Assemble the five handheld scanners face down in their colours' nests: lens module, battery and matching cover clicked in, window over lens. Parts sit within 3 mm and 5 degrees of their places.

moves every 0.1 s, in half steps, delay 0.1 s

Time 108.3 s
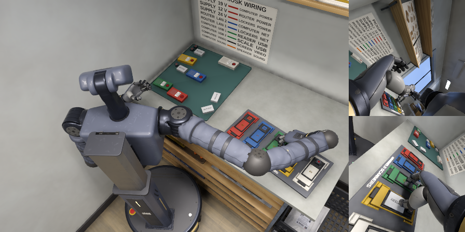C554 R593770387500600500433501574047t515516625i524579626m506579625r490540566l478539560e542706341 L432720446572462442452534419052t515486624i521420625m504420625r488419622l473417609e350792398

R479488584502518502500
R476502604502520502500
R471502613500522500500e510488516
R467498616500524498500
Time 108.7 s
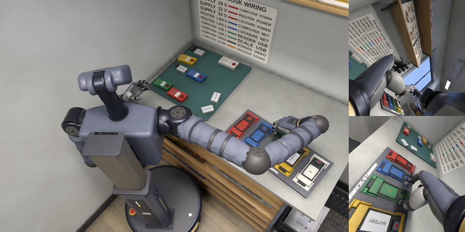C554 R589767403500600500441500581049t515515625i524579626m506579625r490540566l478539560e543705343 L432720446572462442452534419052t515486624i521420625m504420625r488419622l473417609e350792398

R463498616502524500500
R463500616502524500500
R463502616500524500500
R459500615500524498500
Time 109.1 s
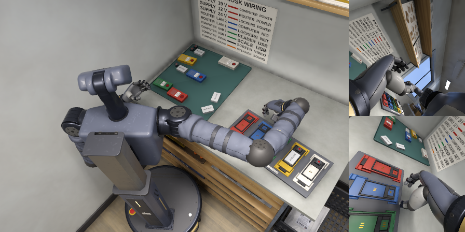C554 R581767431500600499459500591049t515514625i524579626m506579625r490540566l478539560e549702351 L431720446572462442452534419052t515486624i521420625m504420625r488419622l473417609e350792398

R455500613502524498500
R451500610502524498500
R447500609500524500500
R444500607500524500500
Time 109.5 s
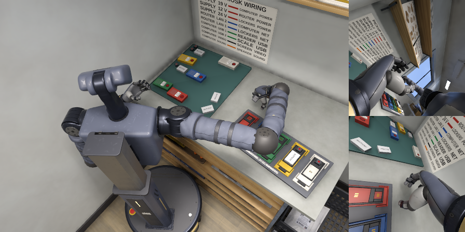C554 R572767453500600499474500597049t515514625i524579626m506579625r490540566l478539560e553701359 L431720446572462442452534419052t515486624i521420625m504420625r488419622l473417609e350792398

R440500606502524498500
R434500601502524498500
R429500599502526500500
R427500596500526500500
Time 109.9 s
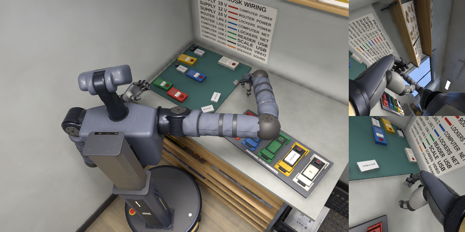C554 R557767479500600500494500600049t515514625i524579626m506579625r490540566l478539560e559705379 L431720446572462442452534419052t515486624i521420625m504420625r488419622l473417609e350792398

R423500594500524500500
R418500591500524498500
R416498587502524498500
R413498582502526500500
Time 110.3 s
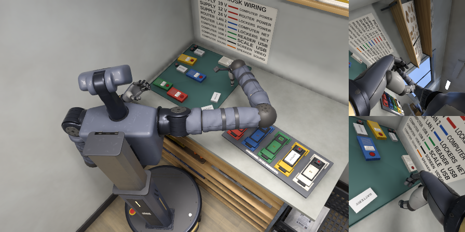C554 R540767499500600499512501599049t515514625i524579626m506579625r490540566l478539560e559717401 L431720446572462442452534419052t515486624i521420625m504420625r488419622l473417609e350792398

R409500580500526500500e473540615
R406500577500524498500e462532618
R404498575500524498500
R403500570500524500500
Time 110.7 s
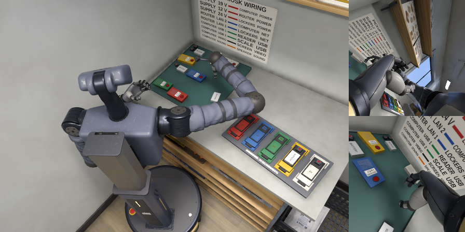C554 R520766517500600500530500595049t515514625i524579626m506579625r490540566l478539560e551725426 L431720446572462442452534419052t515486624i521420625m504420625r488419622l473417609e350792398

R399500568500524500500
R397500566500524498500
R398500564502522498500e412506600
R398506562502522500500
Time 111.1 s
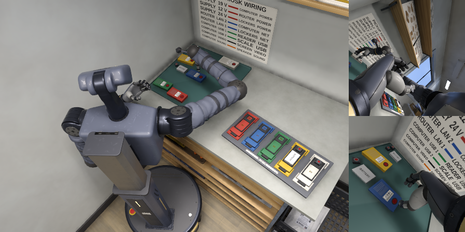C554 R501766530500600499545501589049t515514625i524579626m506579625r490540566l478539560e539729444 L431720446572462442452534419052t515486624i521420625m504420625r488419622l473417609e350792398

R402512558500522500500
R414528550500520500500
R429542540502516498500
R454544525500510498500
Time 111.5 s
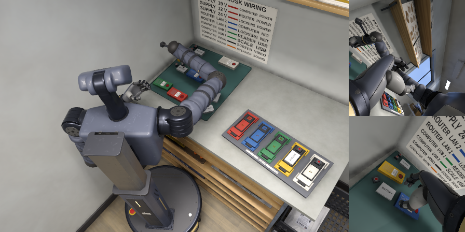C554 R480770543500600499559501580049t515514625i524579626m506579625r490540566l478539560e518730461 L431720446572462442452534419052t515486624i521420625m504420625r488419622l473417609e350792398

R474534514500506500500
R489518506
R496506501
hold
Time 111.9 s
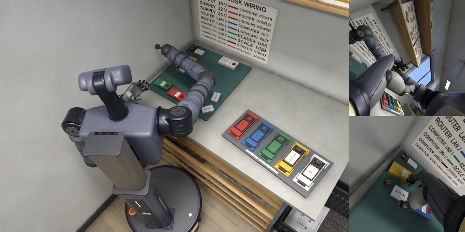C554 R473777547500600499564500577049t515514625i524579626m506579625r490540566l478539560e509733465 L431720446572462442452534419052t515486624i521420625m504420625r488419622l473417609e350792398

R500500500
R500502500
R500508500
R500516500
R500524500
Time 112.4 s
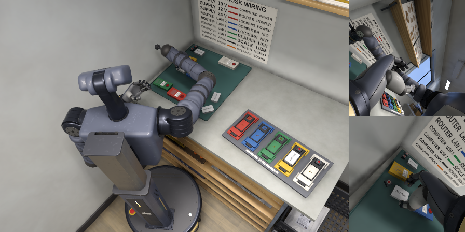C554 R473778547500600500564500577049t515514625i524579626m506579625r490540566l478539560e509734465 L431720446572462442452534419052t515486624i521420625m504420625r488419622l473417609e350792398

R500528500
R500524500e500504498
R500518500
R500510500
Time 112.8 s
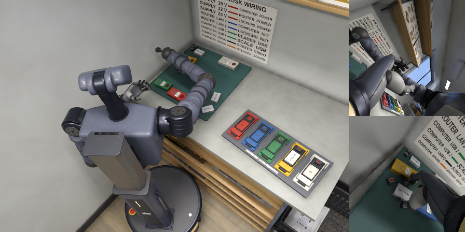C554 R472783547500600500564500577049t515514625i524579626m506579625r490540566l478539560e508736465 L431720446572462442452534419052t515486624i521420625m504420625r488419622l473417609e350792398

hold
hold
Rt500505500i500495500m500496500
Rt500511500i500489500m500489500
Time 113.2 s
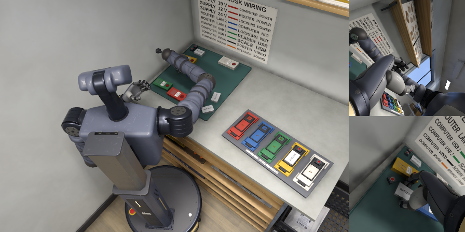C554 R472785547500600500564500577049t515515625i524579626m506579625r490540566l478539560e508736465 L431720446572462442452534419052t515486624i521420625m504420625r488419622l473417609e350792398

Rt500507499i500496499m500497499l500500499
Rt500503500i500498500m500498500l501500500
Rt500505499i499495499m500497499
Rt501514497i499489498m500491498r500500498l500500498
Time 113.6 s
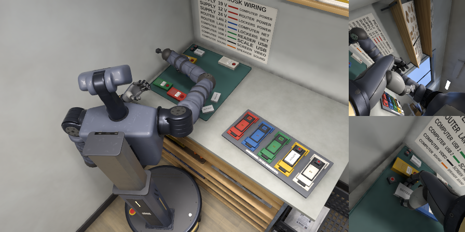C554 R472785547500600500564500577038t515520625i524574626m506574625r490540566l479539559e508736465 L431720446572462442452534419052t515486624i521420625m504420625r488419622l473417609e350792398

Rt502522494i499486497m500488497r500500497l500500497
Rt502524494i499487497
Rr500500497l501501497
Rt502523494i498487497m499489497r500500497
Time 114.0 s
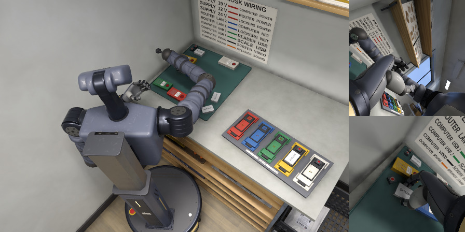C554 R472785547500600500564500577034t515522624i524571625m507572625r490540563l479539557e508736465 L431720446572462442452534419052t515486624i521420625m504420625r488419622l473417609e350792398

Rl501501498
Rr500500497l500500498
hold
R500496498r500501497l500500498
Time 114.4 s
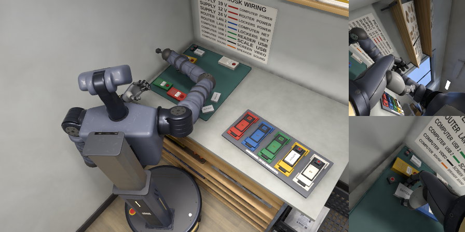C554 R472785547500600500564500577034t515522624i523571625m506571625r490540560l479540554e508736465 L431720446572462442452534419052t515486624i521420625m504420625r488419622l473417609e350792398

R500478498
R502456498
R513434492500504500500r499501499l500501499
R527424484500506500500
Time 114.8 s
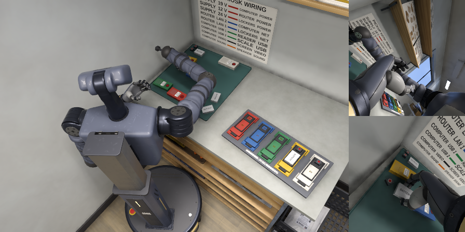C554 R473778546500600500564500577034t515522624i523571625m506571625r490541557l479540552e509734465 L431720446572462442452534419052t515486624i521420625m504420625r488419622l473417609e350792398

R549438469500512500500
R569460456500516500500r500501499l500501499e561484473
R587482444500520500500e573492458
R599496436500524500500e574502448
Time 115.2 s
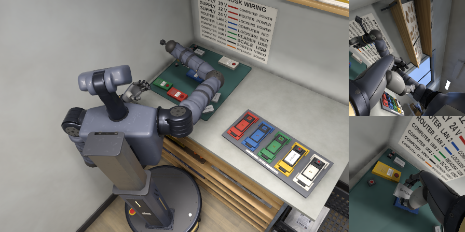C554 R485767539500600501571499570034t515522624i523571625m506571625r490542557l478542551e518730462 L431720446572462442452534419052t515486624i521420625m504420625r488419622l473417609e350792398

R603502432498526500500e574504440
R603500430498526500500e572498436
R602500428498526500500e569496431
R602500428498524500500e563494429
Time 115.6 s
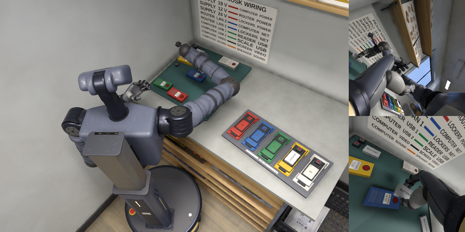C554 R507766524500600501583499555034t515522624i523571625m506571625r490542556l478542551e535730449 L431720446572462442452534419052t515486624i521420625m504420625r488419622l473417609e350792398

R600500428498524502500e560490424
R598500426500526500500e554488421
R595500421500526500500e549484418
R593500421498524500500e545478416
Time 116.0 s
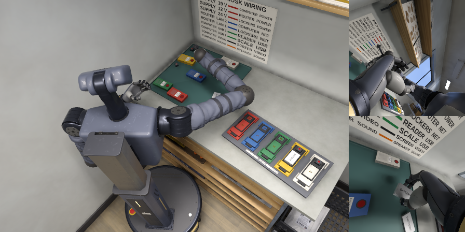C554 R532767505500600501593500536034t515522624i523571625m506571625r490542556l478542551e551727427 L431720446572462442452534419052t515486624i521420625m504420625r488419622l473417609e350792398

R591500418498524500500
R589500416500526500500
R588498412500526500500
R584498409498524500500
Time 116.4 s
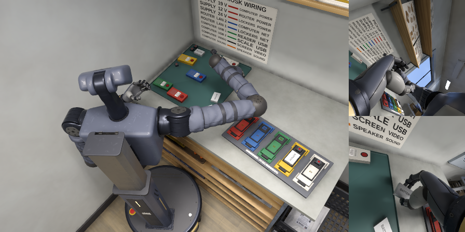C554 R549767489500600501598500520034t515522624i523571625m506571625r490542556l478542551e557722412 L431720446572462442452534419052t515486624i521420625m504420625r488419622l473417609e350792398

R581498407498524500500
R577498406500526500500
R575498404500526500500
R572500399498524500500
